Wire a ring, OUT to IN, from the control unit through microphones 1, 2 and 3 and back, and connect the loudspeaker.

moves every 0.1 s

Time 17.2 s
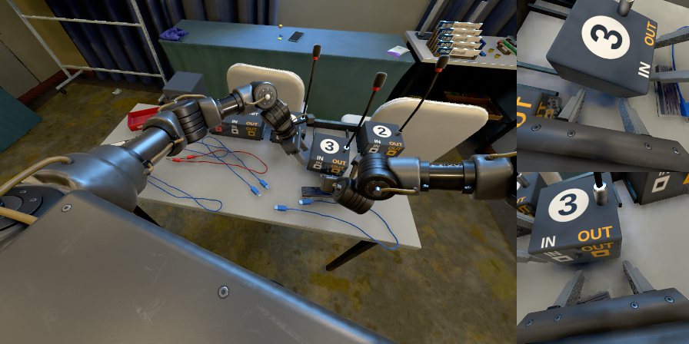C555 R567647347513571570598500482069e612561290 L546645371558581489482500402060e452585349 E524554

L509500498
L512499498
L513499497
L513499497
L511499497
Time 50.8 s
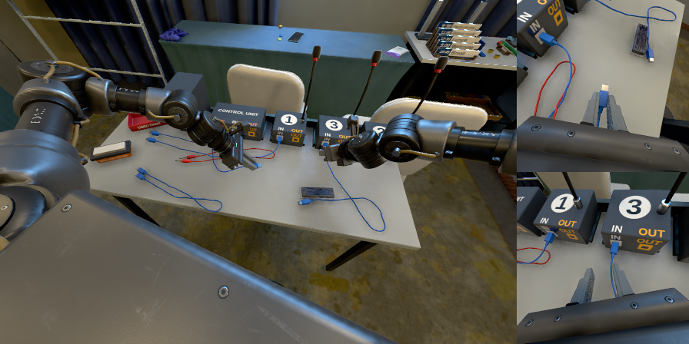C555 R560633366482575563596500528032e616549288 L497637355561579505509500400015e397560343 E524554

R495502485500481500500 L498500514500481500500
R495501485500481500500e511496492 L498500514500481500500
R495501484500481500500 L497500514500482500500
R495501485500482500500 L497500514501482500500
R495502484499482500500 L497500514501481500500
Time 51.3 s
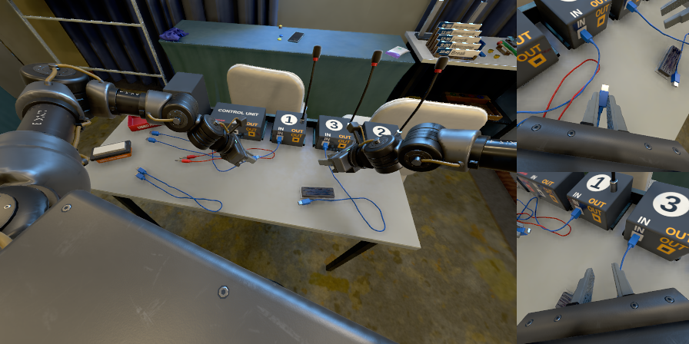C555 R558634358461575553580500559032e623548283 L496637363556579526543499410015e397561343 E524554

R495502485500481500500 L497500514500481500500
R495502484500481500500 L497500514500482500500
R496502484500482500500 L497500514500482500500
R496501484500482500500 L497500513500481500500e516495509
R496501484499481500500 L497500513500481501500
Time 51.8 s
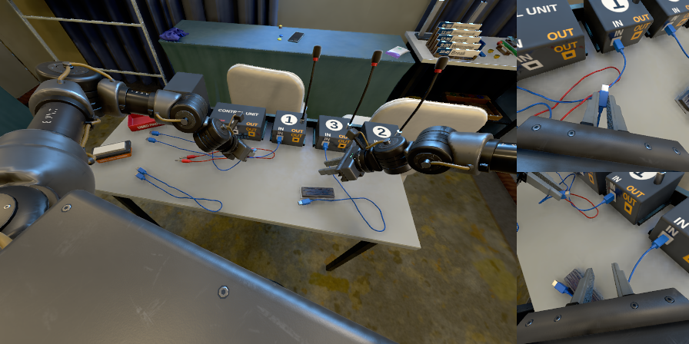C555 R555635349446576537555499583032e625547281 L494637370544579543572499430015e403561346 E524554

R496501483499481500500 L496500513500482501500
R496502483500481500500e500503500 L496500513500482500500
R496501484500482500500e499504500 L496500513500481500500
R497501483500482500500 L496499513500481501500
R497502483500482500500 L496500513500482501500
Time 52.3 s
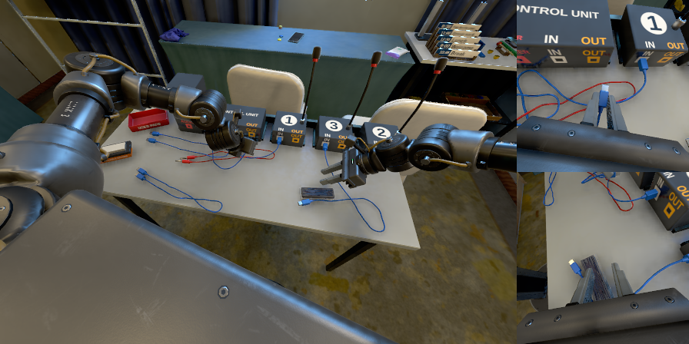C555 R553636340436576515523499597032e624548282 L492638377526579555591499459015e416559351 E524554

R497502483499481500500 L497503516500484500500
R497501484499481500500e493499507 L499506520500486500500
R497501484500482500500e494502505 L500508521500490500500
R498502485500484500500e493499506 L502508519500494500500
R499501488500487500500e491494507 L502505513500497500500
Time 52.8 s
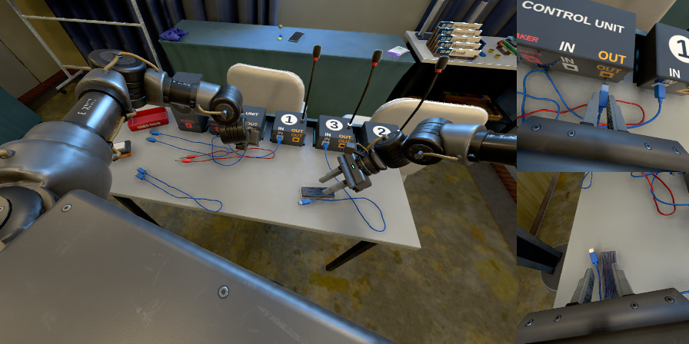C555 R552636331435576493489500599032e620546285 L491640387513579560598499480015e425559354 E524554

R499500491500490500500 L501503507
R499500494500494500500
R499500497500497500500
hold
hold
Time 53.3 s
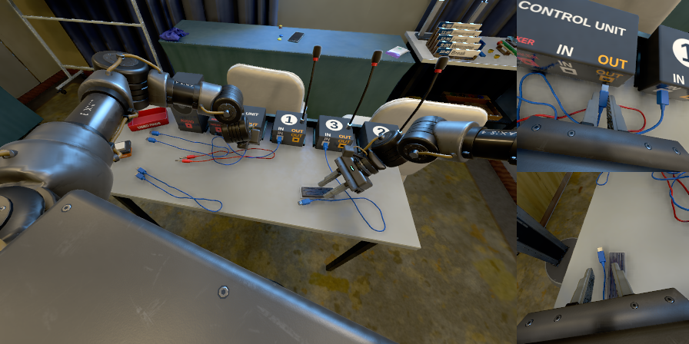C555 R551637329436575486479499598032e617545287 L492641389512579560598499481015e426560354 E524554

L500500500500499500500
hold
hold
R494503498500500500487 L501499504
R486506496 L502499509
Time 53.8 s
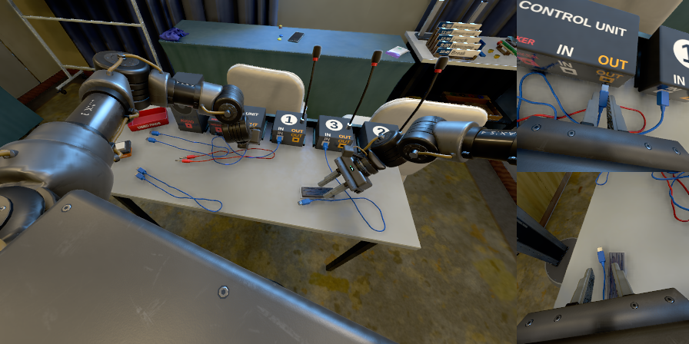C555 R551637328436576486479499598032e617545287 L492641390512579560598499482015e426560354 E524554

R479509494 L502500511500499500500
R476511493 L502500511
R475512493499500499500 L502499511501500500500
R477512494 L502499511502500500500
R484513495 L502499511
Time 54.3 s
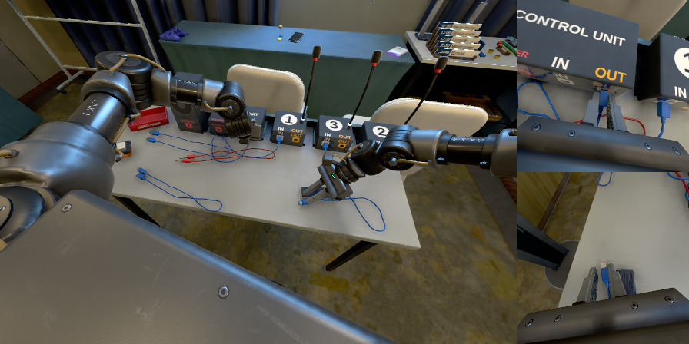C555 R538643325437576486479501598019e612550291 L493641395511579560598500482015e427560354 E524554

R493515498 L501499510
R499514499 L501499509502500500500
R502512498 L500499507
R506511498 L500499503
R510511498e505508496 L499499498500500500500
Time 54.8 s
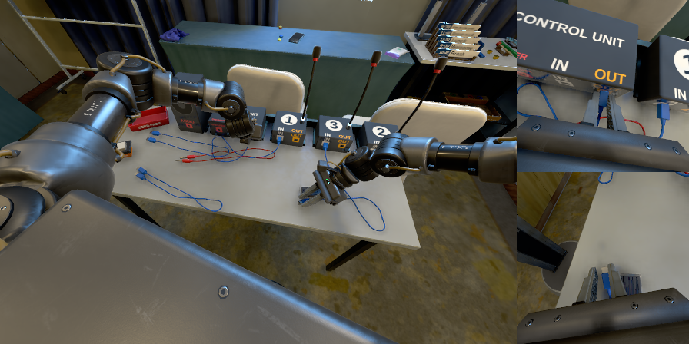C555 R537647324435575486478499598020e612554291 L493641396511579560598500482015e428561355 E524554

R512511499e504508497 L499499497
R514511500e503508498
hold
R511512499499501496480
hold
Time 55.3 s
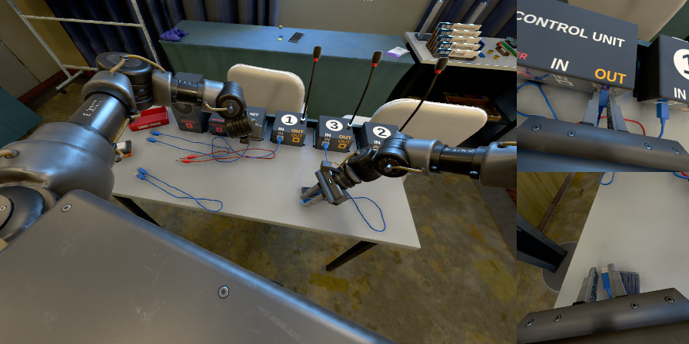C555 R538647324434574486477498597019e614556290 L493641395512579560598499482015e428561354 E524554

R510511499498501496500 L499499498
hold
R509512497
hold
hold
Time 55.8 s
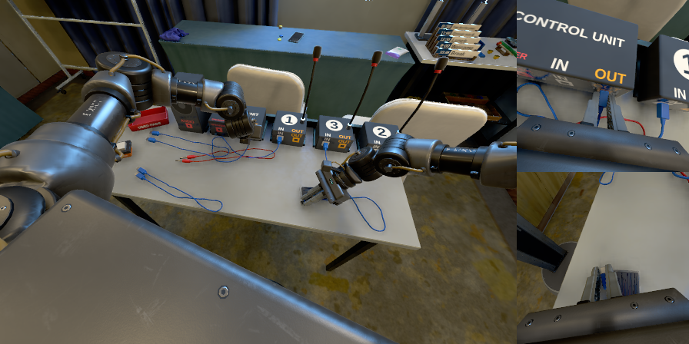C555 R539647325434574486477498597011e614556290 L493641395512579560598499482015e428561354 E524554

hold
hold
hold
hold
hold
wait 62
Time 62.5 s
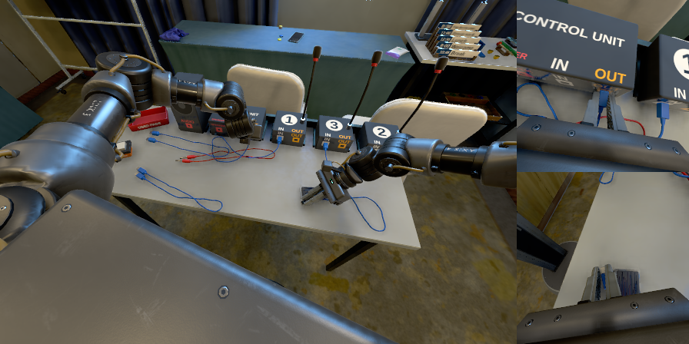C555 R539646324434574486477499597010e614556290 L493641395512579560598499482015e428561354 E524554

R503509498
R500507498
R497507495
R493506493
R491506491
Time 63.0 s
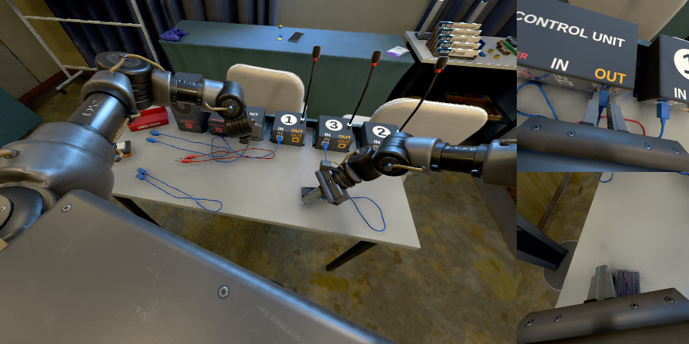C555 R537646324436575486478499598000e613555290 L493641395511579560598500482015e427560354 E524554

R491507489
R491507489
R493506491
R497501493
R502494498499500500527
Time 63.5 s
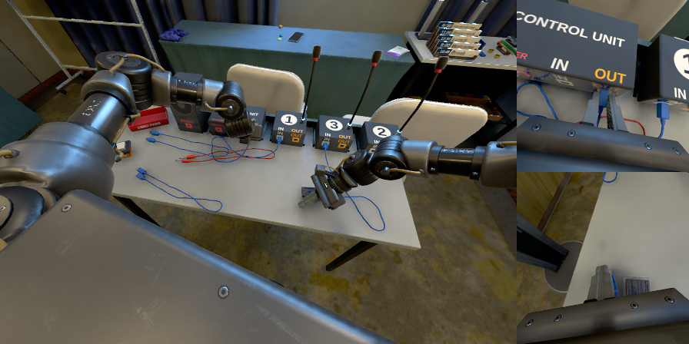C555 R535647320436576485478500598000e613555290 L493641395511579560598499482015e427560354 E524554

R505486502500500500500
R506485502
R504489502
R502493501
hold
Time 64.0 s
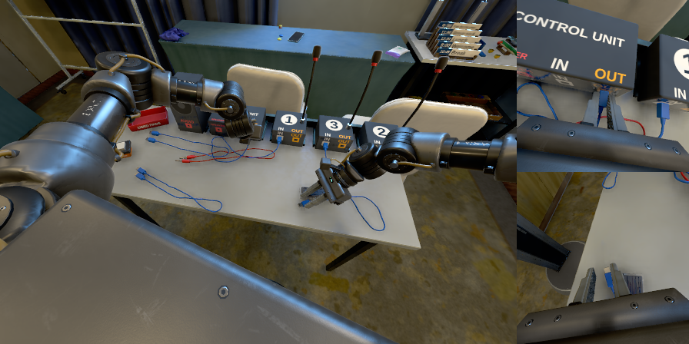C555 R537641321436576485478501598027e615551289 L493641395511579560598500482015e427560354 E524554

hold
hold
hold
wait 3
R502502501500497500500
R504504503501494500500
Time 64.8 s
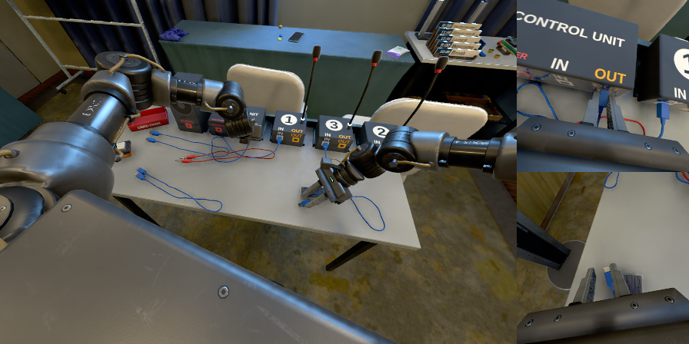C555 R537641322437576484476501597027e614551289 L493641395511579560598500482015e427560354 E524554

R505507505501493500500
R505510505500493500500
R504513502500495500500
R501514500
R500511499
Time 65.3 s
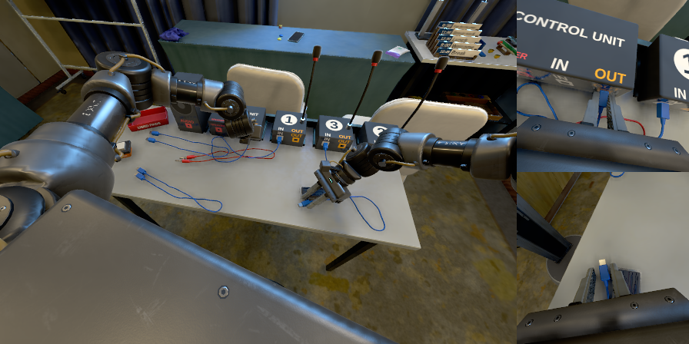C555 R539648324438576478467500594026e609554292 L493641395511579560598500482015e427560354 E524554

R500507500
hold
R501504501500500499474
hold
hold
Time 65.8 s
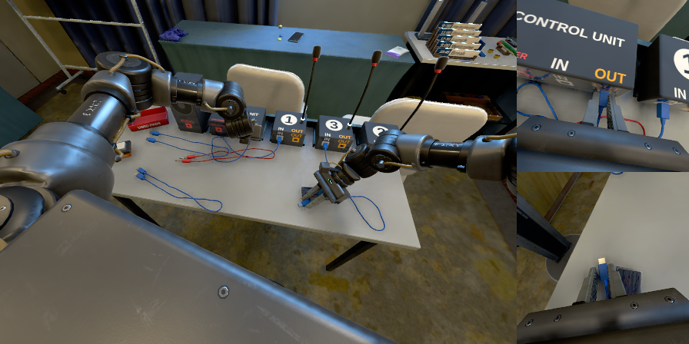C555 R540649324438576478466500594015e609555292 L493641395511579560598500482015e427560354 E524554

hold
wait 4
L500500500
hold
hold
hold
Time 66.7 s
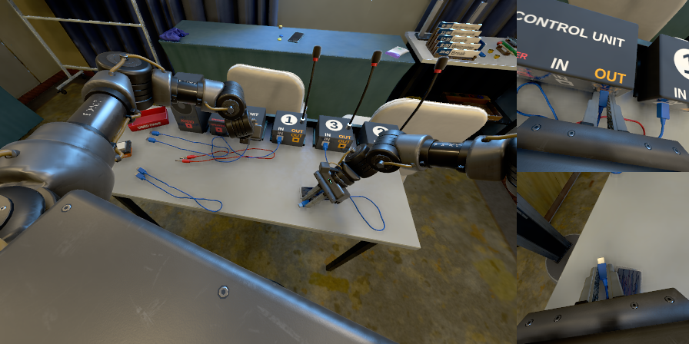C555 R540649324439576479467500594015e609555293 L493641395511579560598500482015e427561354 E524554

R499493500500502500500 L500500500500500500515
R499483500500504500500
R503474502500508500500
R507471504500511500500
R514478507500514500500 L500499499
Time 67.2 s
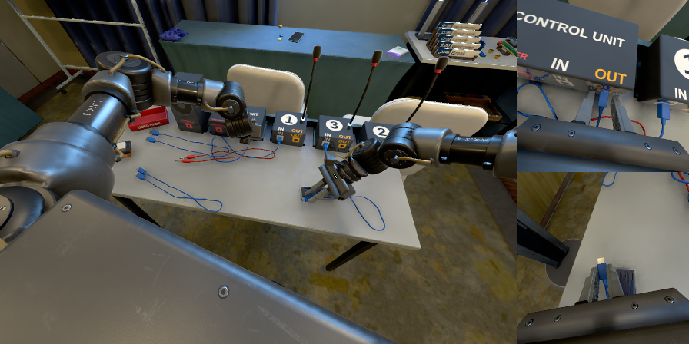C555 R541639325437576486477500597015e615550289 L493641395511579560598500482030e428560354 E524554

R520490509500516500500 L500498498
R524497510500518501500 L499493495500499500500
R525499511500519501500 L496487490500498500491
R526500511500519500500 L491481484499496500500
R526500510500519500500 L485480481499493500500e502480502
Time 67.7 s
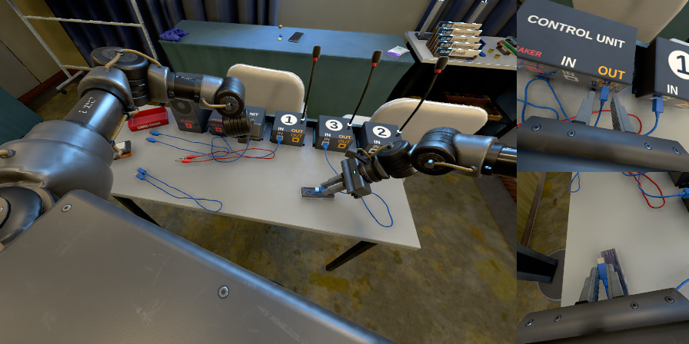C555 R554637331435576507511500599015e628551278 L491636391510580560599499485023e427557354 E524554

R525499510500518500500 L474487482499489500500e503473501
R526500511500518500500 L463497483498485500500e499469500
R527500512500519500500 L454502483497483499500e496467498
R526501511501519499500 L450503483496482499500e492474497
R526501510500519499500 L448503482496481499500e486488496
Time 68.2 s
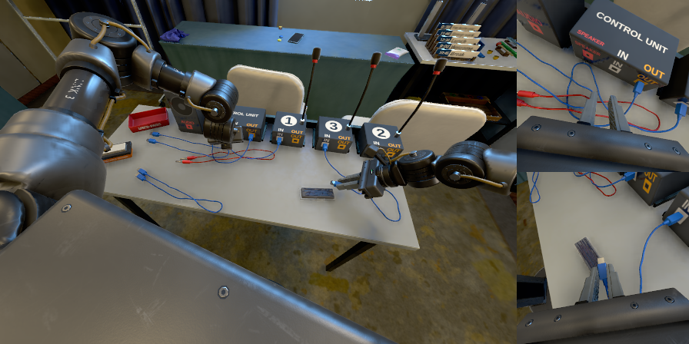C555 R568638337442576529545500589015e637553269 L471634381495582557599497512021e425543354 E524554

R527497511500518500500 L450501482497481499500e484486495
R527499510500518500500 L449503481497481499500e484490495
R527501510501519500500 L449503481497481499500e477495493
R528501510501519500500 L450503481496481499500
R528500510500519500500 L450503481496481499500
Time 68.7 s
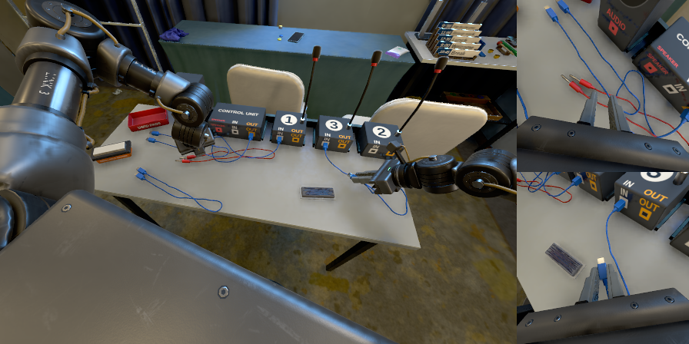C555 R583637342455576548573500568015e642555261 L443635371479585548589496546021e412539350 E524554

R527499511500518500500 L451503481497481499500
R528500510500519499500 L450503480497481499500
R529500509500519499500 L451503480497482499500
R528500509500519500500 L451502480497482499500
R528500509500519500500e501498499 L453502481497482499500e464502476
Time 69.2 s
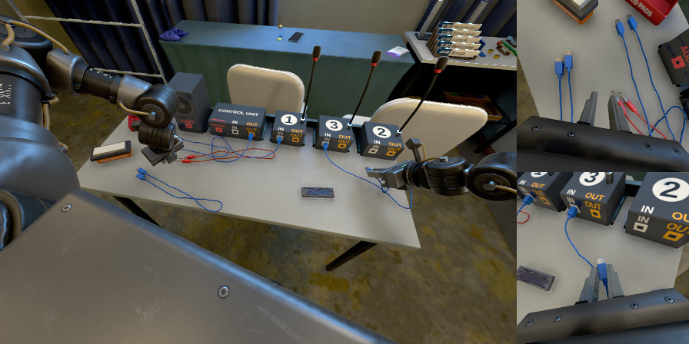C555 R597637347473576559591500542015e644556258 L419636361468588535570497571021e391541339 E524554

R529499509500519500500 L457502483497483500500
R528499509500518500500 L467502486498487500500
R529500509500518500500 L475501490498491500500
R529501508500519499500 L485501494499494500500
R527501509500518499500 L492500497500497500500
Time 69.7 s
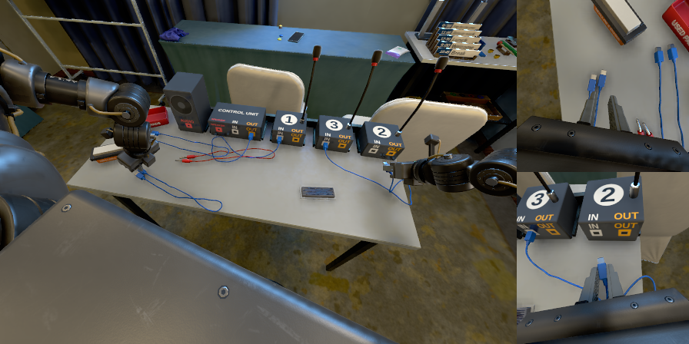C555 R612636353495576565600500508015e644556259 L401637353462590522550500586021e378543329 E524554

R524503513500516500500 L497500499500499500500
R519505516500513500500
R514507518500509499500 L500500500
R508508518500506499500
R504506514
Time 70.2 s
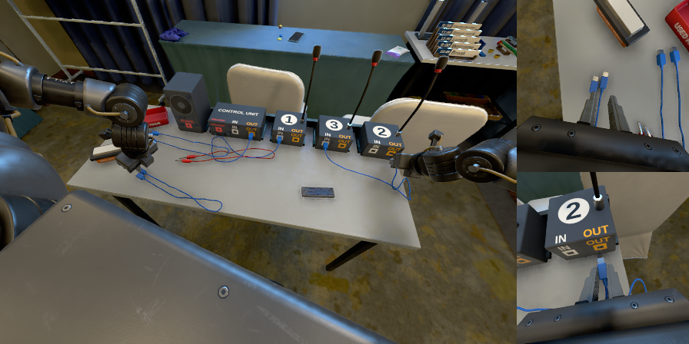C555 R623640362512576564598499483015e639559266 L399637353462590522549500587021e377543328 E524554

R502503508500501500500
hold
R500500500
hold
hold
R502500504501501500500 L494503504
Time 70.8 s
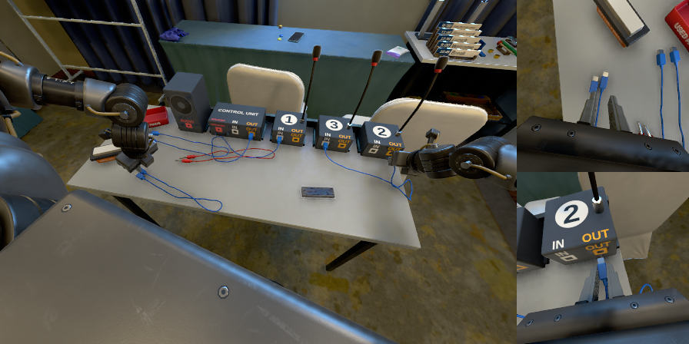C555 R623640364512576564598499482015e638560267 L399637353462590522549500587021e377543328 E524554

R503500509501502500500 L487507508
R503500511 L479512511
R502500511 L476515513500501500500
R502500511 L477516513
R503499511501500500500 L481515511e489512489
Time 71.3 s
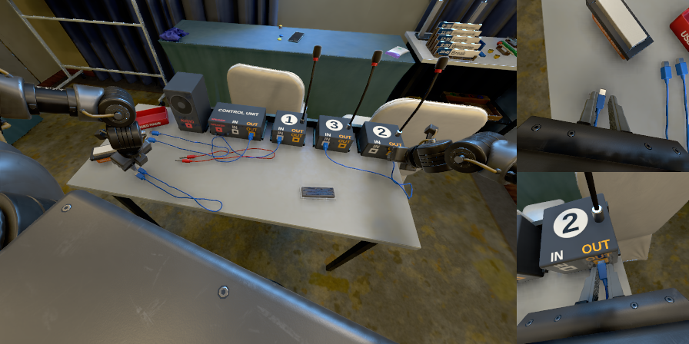C555 R625641369513576564598499480015e635561271 L389644359462590522549500587021e371547322 E524554

R502499510502500500500 L490515506e494513494
R502499508 L498515501e498510500
L505510498e502508502
L509504496e503504504
R500499501501501500500 L510501495
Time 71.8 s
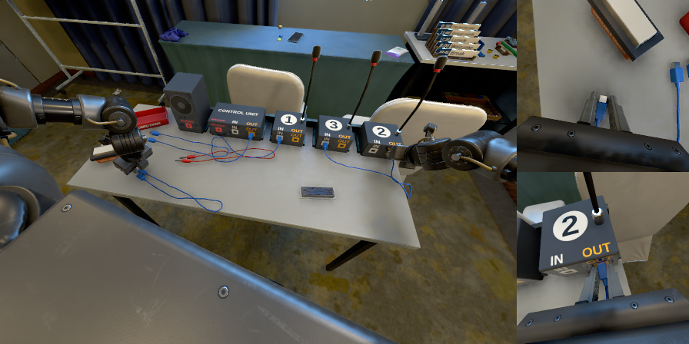C555 R625641371513575564598500480015e634561272 L387650360462590522550500587021e371552322 E524554

R498499497500501500500 L509501495
R498499496 L508500496
R498499496 L506500496
hold
hold
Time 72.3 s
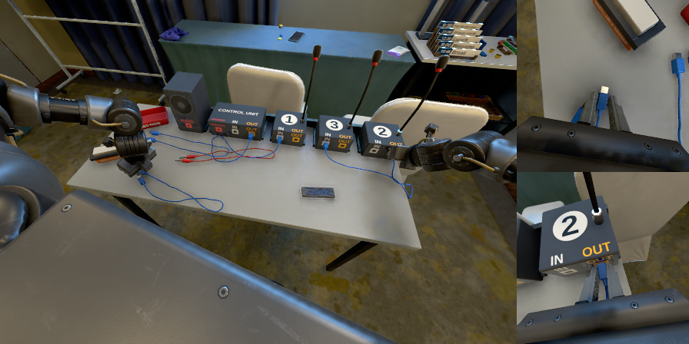C555 R625640370514575564598499479015e634561271 L391650357462590522550500587021e372552324 E524554

hold
L500499499500500499479
L500499499
L500500499500500500500
hold
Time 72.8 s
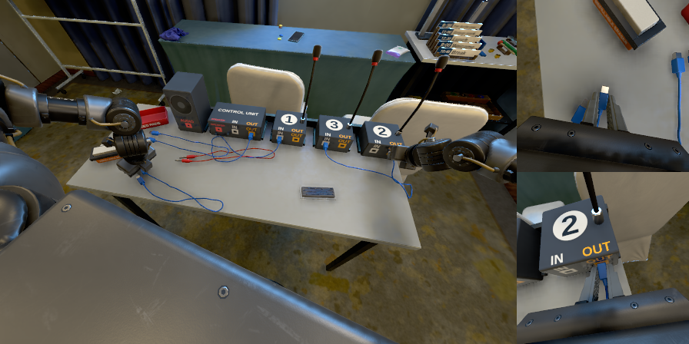C555 R625640370514575564598500479015e634561271 L392649357462590522550500587015e372552323 E524554

hold
hold
R500499499500500500500
hold
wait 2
R500499499500500500515 L500492500500502500500
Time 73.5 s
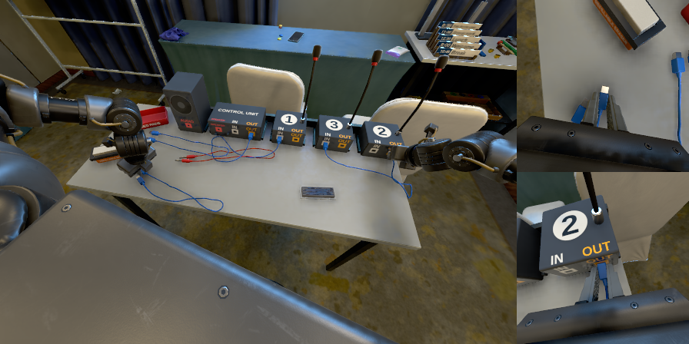C555 R625640370514575564598500479015e634561271 L392649357462590522550500587015e372552324 E524554

L501484500500504500500
L505476501500506500500
L512472502500508501500
L524478503501509501500e512487513
R500500499 L535488504501510501500e523487525
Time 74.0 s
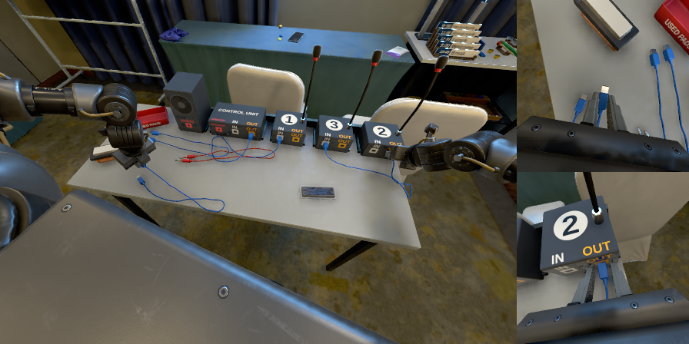C555 R625640370514575564598500479030e635561271 L396639358464590526559500581015e372548324 E524554

R499494495500499500500 L545495506500511501500e535489534
R497487487500498500503 L551500505500511500500e544489538
R496478476502498500500 L552500505500511500500e550485537
R497470466503498500500 L553499505501512500500e554484534
R499474456502498500500 L553499505501512500500e554490529
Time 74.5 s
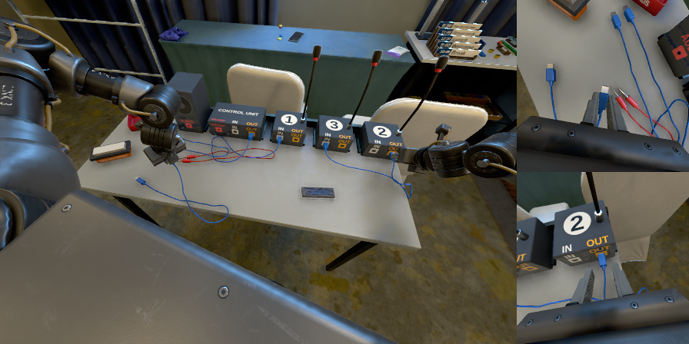C555 R624631360513574566598500482033e642555262 L424637361470589535576500565015e397541343 E524554

R501477451502498500500 L554500504500512500500e553490524
R502480450502498500500 L553501505500511500500e556489520
R502481449502497500500 L552500505501511500500e554492516
R501480449502497500500 L553499505501512500500e548496512
R501481449502498500500 L552500505501512499500e545500507
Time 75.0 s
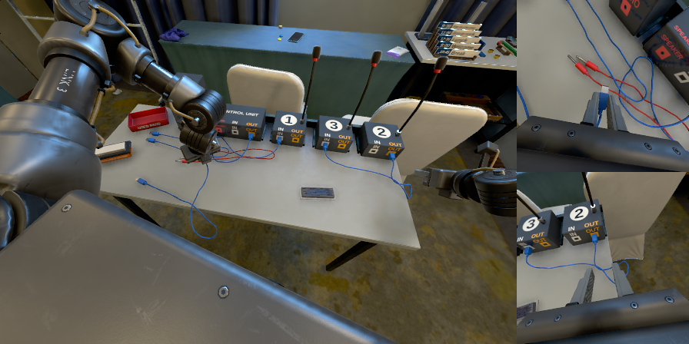C555 R625620333510571570599500486033e654549236 L453638364478588542588500547015e426538354 E524554

R501481448502498500500 L552501505500512500500
R502480448502498500500 L553500505500512500500
R502480450502498500500 L553499505501511500500
R502482454502498500500 L553499505501511500500
R501486462 L553500505501512500500
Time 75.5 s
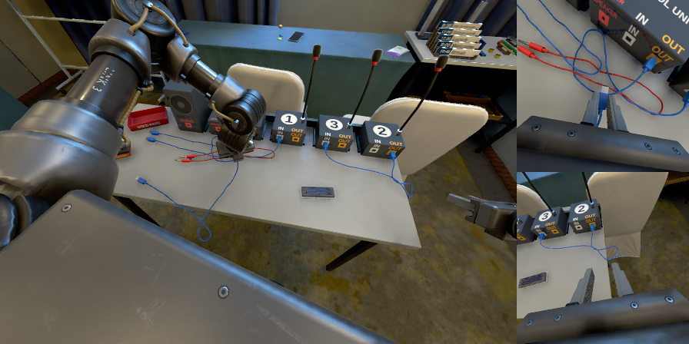C555 R626609306508567573599500489033e658548205 L482637367487588546596500527015e449538355 E524554

R500490473500499500500 L552501504501512500500e536500496
R500494484500499500500 L553501505501512499500
R501497491 L554500506501512499500
L552500505501512500500
L552500504500511500500
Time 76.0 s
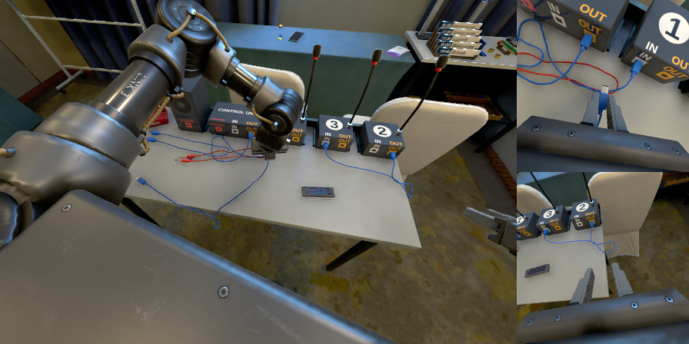C555 R626606297507567574600500490033e656548194 L511637370498587549600500505015e468539352 E524554

L551500505500511500500
L548500506501511500500
L537503510501510499500
L526506515501508499500
R499499500 L515507517501505499500
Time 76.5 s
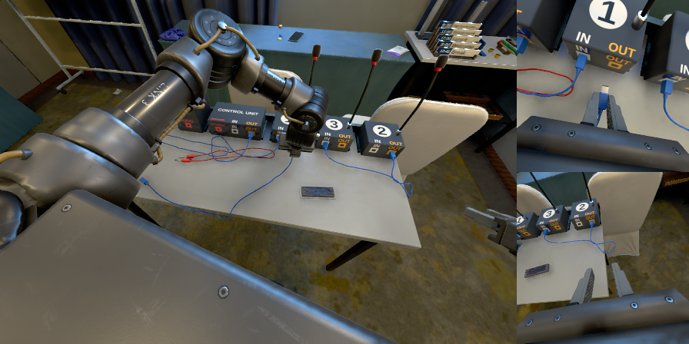C555 R626606297507567574600500490033e656548195 L533639375507587549599500486015e480543349 E524554

L507507517500504499500
L503506513500503500500
L501503508
L500501503
hold
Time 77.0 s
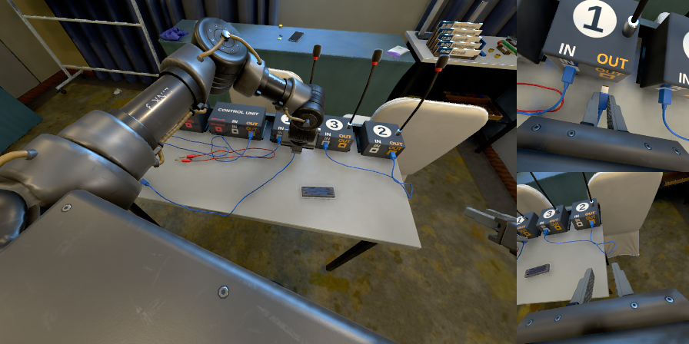C555 R626605297507567574600500490033e657548194 L536641380509587549598500482015e480546348 E524554

hold
hold
hold
L500499504498500500500
L501499509496500500500
L501499512495500500500
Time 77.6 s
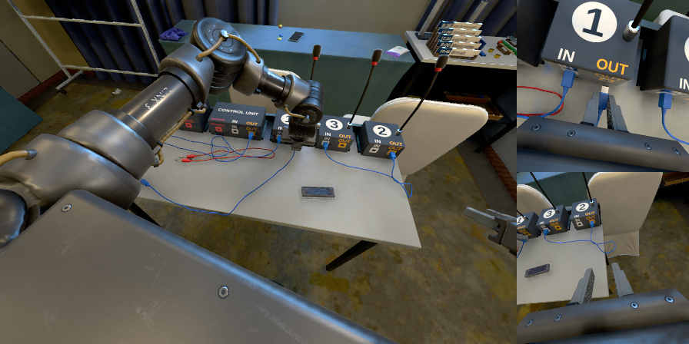C555 R626605297507567574600500490033e656548194 L536641383508589546598500482015e479546349 E524554

L501499512496501500500
L502499509
L502499506
hold
L500499502
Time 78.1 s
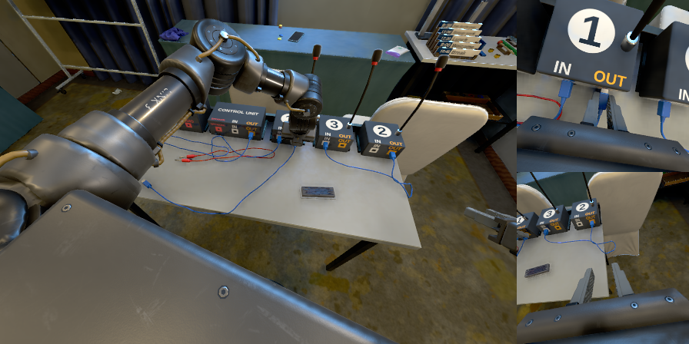C555 R626606297507567574600500490033e656548194 L537641386509590543598499481015e479546349 E524554

hold
hold
L501499506501499500500
L501499510502499500500
L501499511
L501499510503500500500
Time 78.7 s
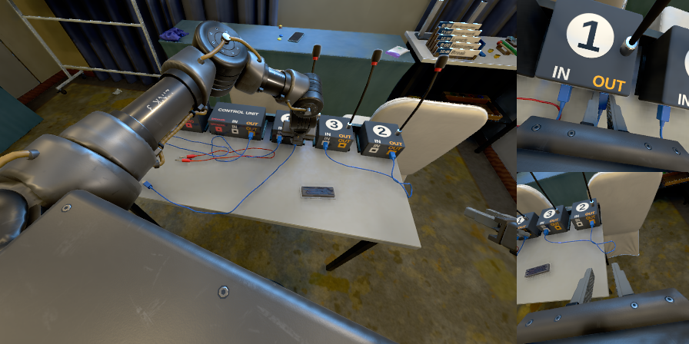C555 R626605297507567574600500490033e657548195 L537641389508590543598500481015e480547349 E524554

L501499509
L501499508
L500499503501499499500
L499499499500500499500
L499499498
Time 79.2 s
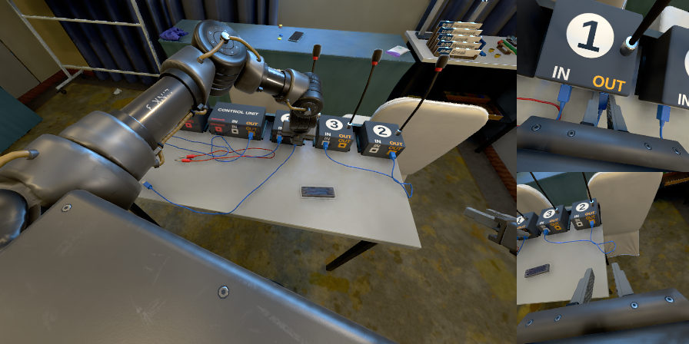C555 R626606297507567574600500490033e656548194 L537641388508590543598500481015e480547349 E524554

hold
L499499498
hold
L500499500
hold
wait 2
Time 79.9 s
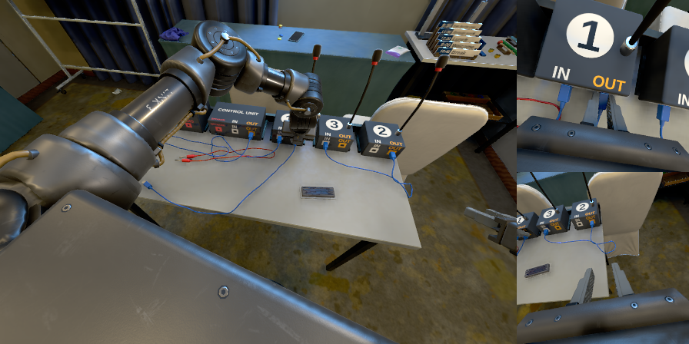C555 R626606297507567574600500490033e656548194 L537641388509590543598499481015e480547349 E524554

L500499499500500500515
hold
hold
hold
hold
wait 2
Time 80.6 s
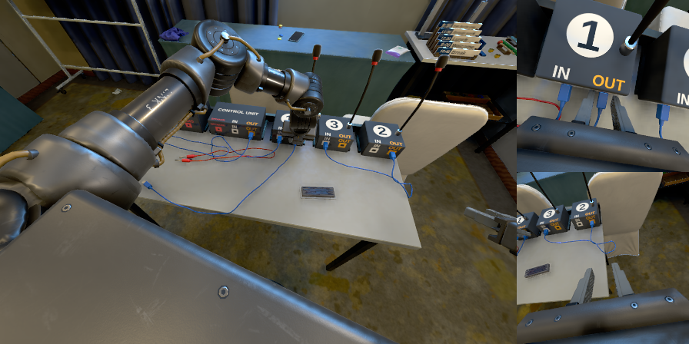C555 R626606297507567574600500490033e656548194 L537641388509590543598499481030e480547349 E524554

L499500500
hold
L499495497
L498488493
L497476489
L496465485
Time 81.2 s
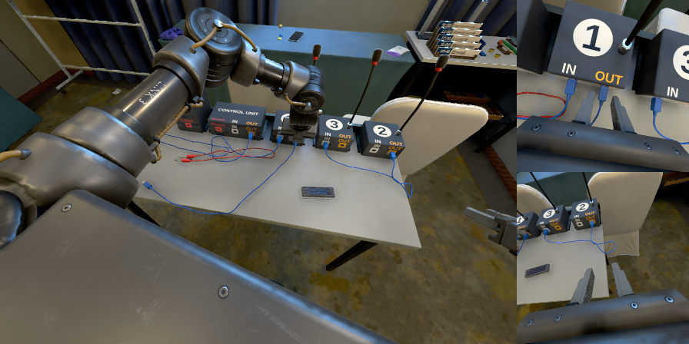C555 R626606297507567574600500490033e656548194 L536633384509590543598499481030e478542349 E524554

L495459484
L495460485500499501500
L496468489
L497477492
L498485495
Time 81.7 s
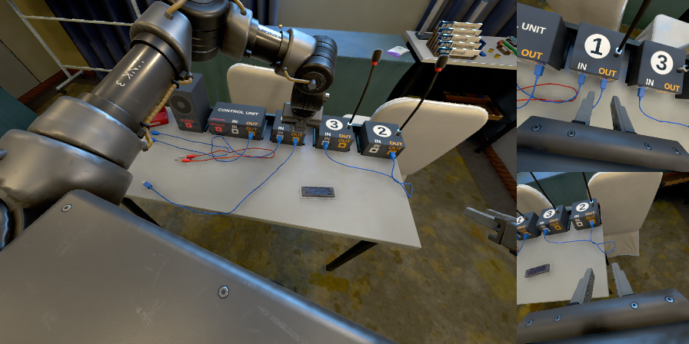C555 R626606297507567574600500490033e656548194 L534616378508590544598500482030e474529348 E524554

L498491497
hold
hold
hold
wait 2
L500500501
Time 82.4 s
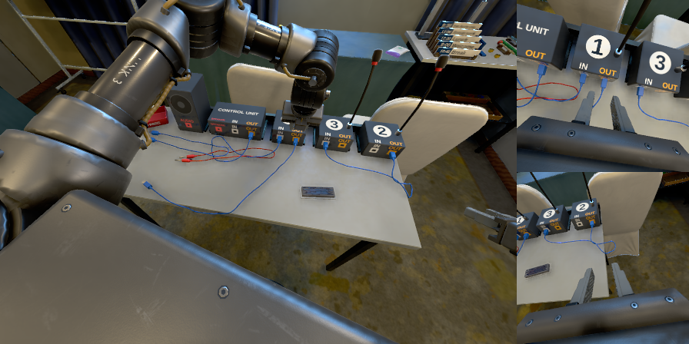C555 R626605297507567574600500490033e656548194 L534615378508590543598500482030e473527348 E524554

hold
hold
hold
B499500502
B493500510
B483500523
